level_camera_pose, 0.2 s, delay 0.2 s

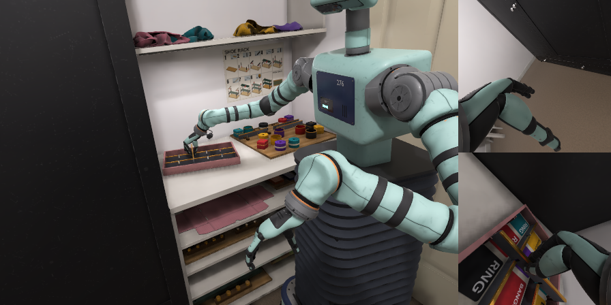R -229 532 1251, -3 99 16, -100 -2 -9, 0, tips 13 30 105, 17 42 105, 3 44 105. L 53 428 439, 0 100 0, 97 0 24, 81, tips 13 10 103, 18 -89 104, 3 -90 105. Base. Camera 590, -4 40 92, 100 9 0
R443633563497599516400498491000t500500500i500500500m500500500 L513607360500600500597500524081t500500500i500500500m500500500 B500500500

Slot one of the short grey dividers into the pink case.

R442635563497599517400498491000t503514496i499494498m500497498
